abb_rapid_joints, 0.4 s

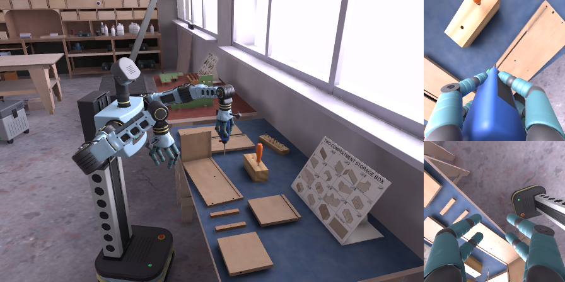R joints 137 82 -103 111 -71 114 53, 370 -374 1123, 5 3 -100, -94 34 -4, 41, tips 19 -28 131, 19 28 131, -19 28 131, -19 -28 131. L joints 108 2 -92 45 -77 103 -71, 566 35 1082, -1 2 -100, -43 -90 -1, 15, tips 22 13 127, 19 -18 130, -19 -16 129, -19 16 130. Torso joints 661. Base. Camera 709 -1424 1735, -13 89 -43, 99 14 -1
T_ROB_R: MoveAbsJ [137.1,81.9,-103.4,111.4,-70.7,114.4,53.4], vmax, fine, tool0;
T_ROB_R: g_MoveTo 40.5;
T_ROB_R: Set_thumb [18.7,-28.4,130.7];
T_ROB_R: Set_index [18.6,28.3,130.8];
T_ROB_R: Set_middle [-18.6,28.0,131.0];
T_ROB_R: Set_ring [-18.6,-28.1,131.2];
T_ROB_L: MoveAbsJ [108.3,2.2,-92.0,45.1,-76.5,102.7,-71.5], vmax, fine, tool0;
T_ROB_L: g_MoveTo 14.9;
T_ROB_L: Set_thumb [22.1,13.2,127.4];
T_ROB_L: Set_index [18.6,-17.9,129.6];
T_ROB_L: Set_middle [-18.6,-15.6,129.3];
T_ROB_L: Set_ring [-18.6,15.9,129.7];
Set_torso [661.3];
Set_base [0.0,0.0,0.0];

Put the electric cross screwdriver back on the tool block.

T_ROB_R: MoveAbsJ [137.3,82.3,-103.2,111.8,-70.7,114.7,53.5], vmax, fine, tool0;
T_ROB_R: g_MoveTo 41.2;
T_ROB_R: Set_thumb [18.7,-28.9,130.3];
T_ROB_R: Set_index [18.6,28.7,130.9];
T_ROB_R: Set_middle [-18.6,28.4,131.2];
T_ROB_R: Set_ring [-18.6,-29.2,130.8];
T_ROB_L: MoveAbsJ [108.5,2.6,-91.9,46.0,-76.4,102.8,-70.9], vmax, fine, tool0;
T_ROB_L: g_MoveTo 0.6;
T_ROB_L: Set_thumb [18.4,-22.4,100.4];
T_ROB_L: Set_index [18.6,33.7,76.5];
T_ROB_L: Set_middle [-18.6,34.1,76.4];
T_ROB_L: Set_ring [-18.6,-35.2,75.6];
Set_base [86.6,26.3,0.0];
